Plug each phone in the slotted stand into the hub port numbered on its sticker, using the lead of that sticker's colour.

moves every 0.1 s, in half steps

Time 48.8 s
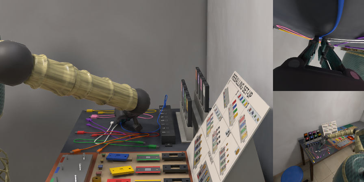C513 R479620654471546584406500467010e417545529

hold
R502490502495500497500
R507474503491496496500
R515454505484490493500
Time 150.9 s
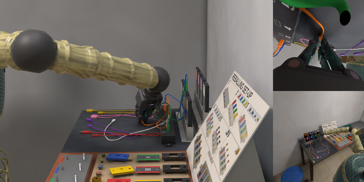C513 R499619655476573564406500465010e430539539

R515448511482490493500e519464523
R526436517476484491500e532454538
R533432522473478487500e541448551
R535434521472476485500
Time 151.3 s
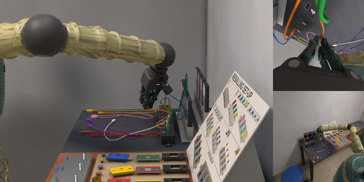C513 R505606659475585547412500453010e436530546

R539438521474476485500
R539442523474474483500
R537446523474474483500
R535446521476476481500
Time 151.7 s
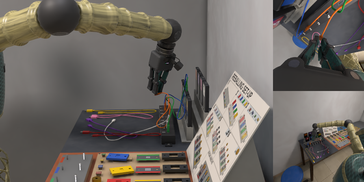C513 R514593663479594526422500437010e444517560

R535446519478476480500e523456554
R535448519477474478500
R535452519479474478500
R533452520481476477500
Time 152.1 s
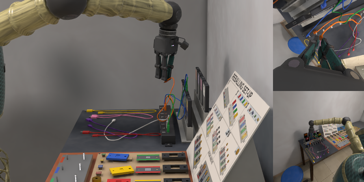C513 R522582667491599507435500424010e448507571

R530452518481476475500
R532454516482476473500e503464534
R530460516483476475500e501472526
R529464514485476475500
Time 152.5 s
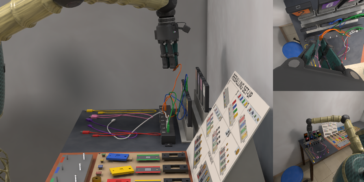C513 R529573670509599494450500413010e449499578

R529468514486474472500
R527472513488474472500
R525478513490474471500
R525486513490476471500
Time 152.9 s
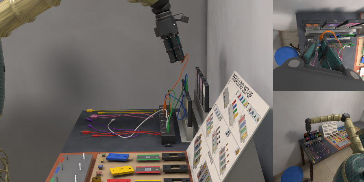C513 R535568673531594489468500405010e448494581

R527492511492476471500e495496495
R527498511494474471500e495504487
R526506509496474470500e497508484
R528512508496476470500e497510484
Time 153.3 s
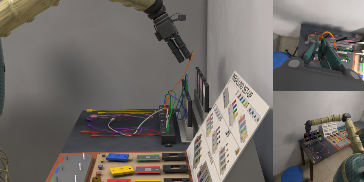C513 R541568675553585493487500401010e447494579

R532520508496480472500e502516487
R534524505499484474500
R529524502500490480500
R518522500502496487500
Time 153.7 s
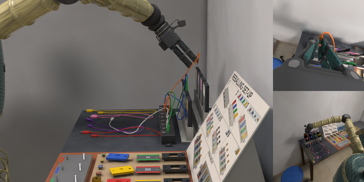C513 R548573676567575498497500400010e448497578

R508516500501498494500
R502508500
hold
hold
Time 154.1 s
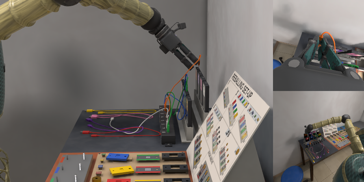C513 R548574675568573498497500400010e448498577

hold
hold
hold
R497502505
R495504507
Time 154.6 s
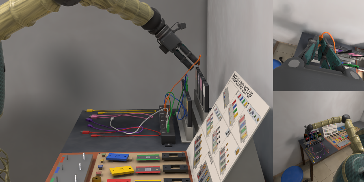C513 R548575676568573498497500400010e448498578

R497508505
R498508502
R500510502
R500512502
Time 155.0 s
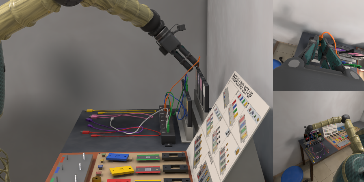C513 R548576676568573498497500400010e449499578

R500518500
R498524500
R500532500
R502538500
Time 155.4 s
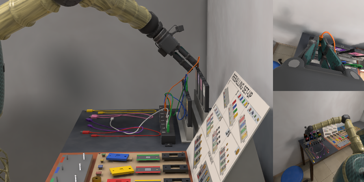C513 R547577676571571498497500400010e449499578

hold
hold
R504514501e504510501
R504504501
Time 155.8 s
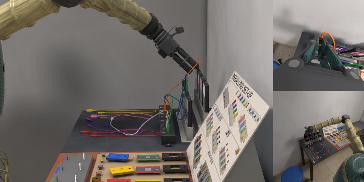C513 R547578676570572498497500400010e449500578

R502502502
hold
hold
R500500500500500500500
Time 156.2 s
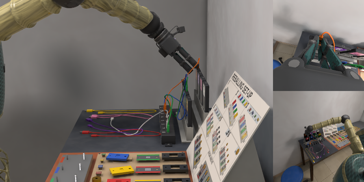C513 R548578676568573498497500400010e449500578

hold
hold
hold
R500500502500500500511
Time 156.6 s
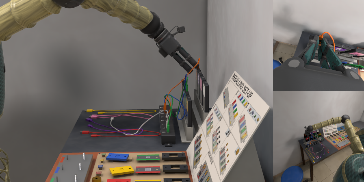C513 R548578676568573498497500400010e449500578

hold
hold
hold
R498498500
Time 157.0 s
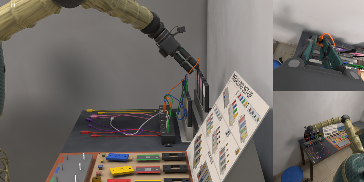C513 R548578676568573498497500400021e449500578

hold
hold
R488492502499500504500
R474480501500500508500
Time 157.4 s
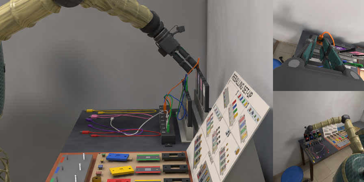C513 R546577676567574498497500400021e449499578

R448466494499502516500
R426460487501506526500e474478475
R412466479503510532500e471482469
R408476470501512535500e470486465
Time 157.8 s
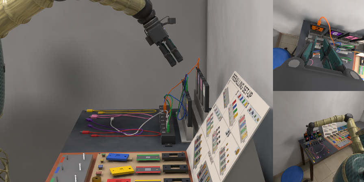C513 R530569673551586496492501400021e443495573

R407488464501514536500e472494463
R408498460503516536500e474502461
R410506457505516536500e473510457
R413512455505518534521e474516454
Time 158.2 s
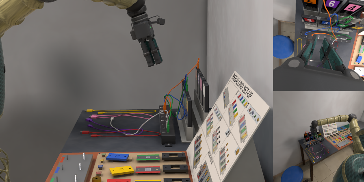C513 R510569664528596495480501402021e437495563

R417520454505518534500e476522454
R419524455507518535500e476528452
R421528453509518535500e473536448
R425530452509518535500e470540445
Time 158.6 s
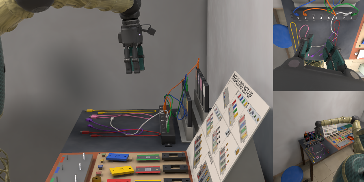C513 R493574654504600499467501406042e431501552

R430532455511516532500e471542449
R439530461510516529500e470540451
R455522470506512521500e479532468
R472514481505508513500
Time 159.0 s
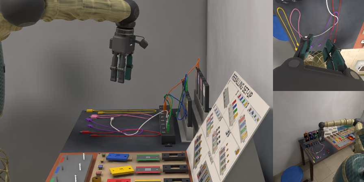C513 R481580646487599506458500409042e424509542

R484508491502504508500
R491504496
R496502499500500502500
hold
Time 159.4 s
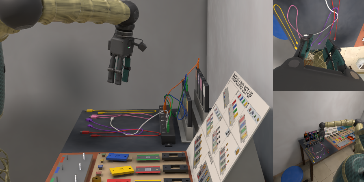C513 R479581645484598508457500410042e423511540

hold
hold
hold
R495504503501502504500
R487512505504506509500
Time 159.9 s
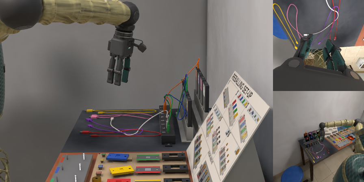C513 R479582645482598508456500410042e423511540

R477524507507512515500
R469534508510516520500
R461540508515518523500
R459544508517518525500
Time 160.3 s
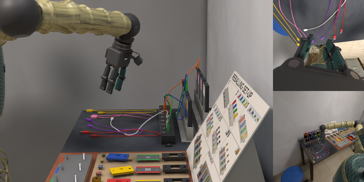C513 R472589647469593520445500416042e422516538

R459544508517518525500e487548474
R459544508517520525500
R459544508519520525500
R456544507521520524500
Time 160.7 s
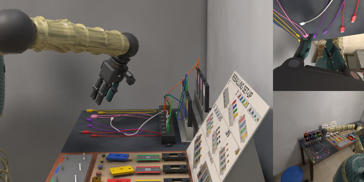C513 R463599649457582538434500425042e419526532

R456546507521520524500
R458544506521518520500
R464540505520516518500
R470534502517514515500
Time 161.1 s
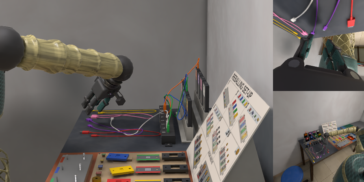C513 R454609650452568555424499435042e413535526

R478528502512510510500
R484518503507506507500
R492508502505504503500
R496504501
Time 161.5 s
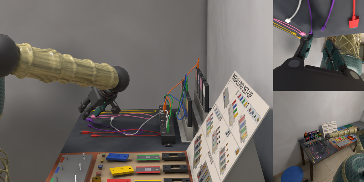C513 R451612650452563561421500438042e409539524

hold
hold
hold
R500500500503500504478
R502504498505500505500
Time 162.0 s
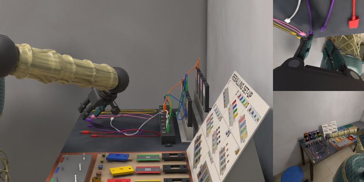C513 R451613650451562562421500438040e409539524

R504510497512500510500
R503514495517500513500
R503522493515500513500
R503526495512500510500
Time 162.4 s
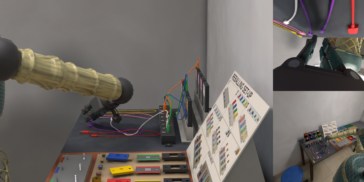C513 R452616649446551567422499438020e410542524

R502524498507500507500
R500518500
R498510500
R498506502500500500500
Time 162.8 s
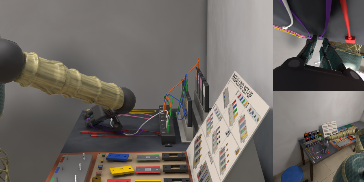C513 R452620648445547569422499438020e412543525

hold
hold
hold
R498498500
hold
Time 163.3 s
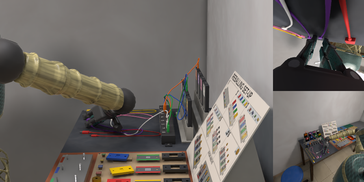C513 R452620648445547569422499438020e412543526

hold
R498498500
hold
hold
R500500500
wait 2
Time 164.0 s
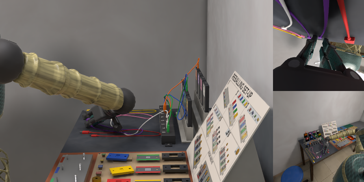C513 R452620648445547569422499438020e412543525

R498502502
hold
hold
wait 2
R500502500e500508500
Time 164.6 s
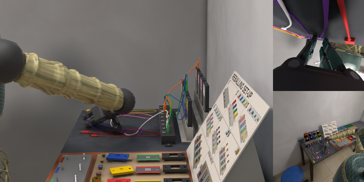C513 R452621648445547569422499438020e412543525

hold
hold
hold
hold
R500502500500500500490
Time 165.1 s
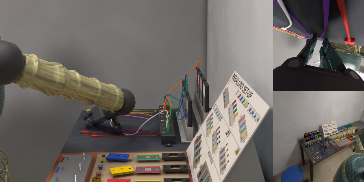C513 R452621648445546569422499438020e412544525

R500502500500500500490
R500502500500500498490
R498502502500500498495
R500502502500500500495
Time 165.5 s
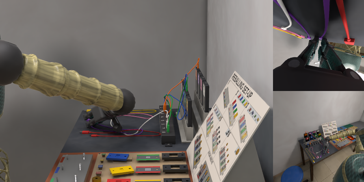C513 R452621648445547569422500438010e412544525

R500502502500500500495
hold
hold
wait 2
R502488502495500497500
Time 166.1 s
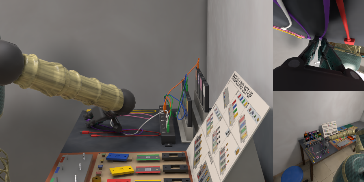C513 R452621648445547569422500438010e412544525

R509472504493498493500
R524450507487492488500
R542436508483488485500
R559430510478486482500
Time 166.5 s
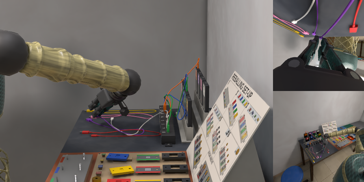C513 R459609649446559560426500433010e415538527

R566432511478484480500
R569432510479482478500e546444544
R572434512479482478500e547448548
R572436512481482477500
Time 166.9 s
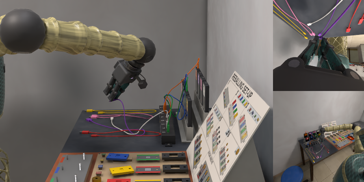C513 R475595651450575542435500424010e425526537

R571438510481482475500
R571436508481480475500
R569436510482480473500
R568438511484482473500e527448550
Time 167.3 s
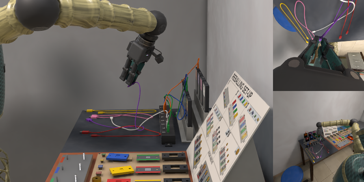C513 R490581653460588525447500415010e432513548

R567436509484482473500e522452547
R567438507484482473500e518452545
R567442507486482470500e515454544
R567444507486480470500e512458540
